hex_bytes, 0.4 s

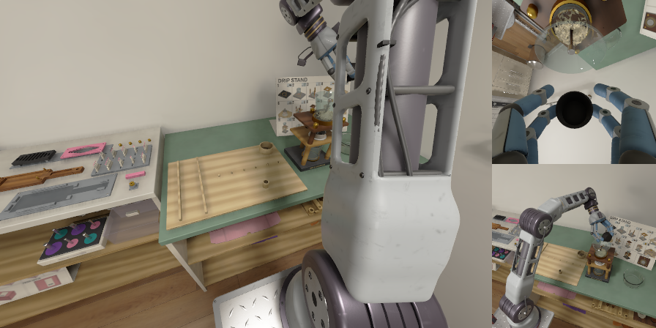R 319 146 582, 70 67 -27, 37 0 93, 60, tips 18 -37 147, 18 38 146, -18 31 148, -18 -31 148. Head -18 43. Camera 1313, 0 68 74, 100 0 0

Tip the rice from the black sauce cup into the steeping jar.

73F83C9BC7EFB9F814879800800800800800800800800800800800800800800
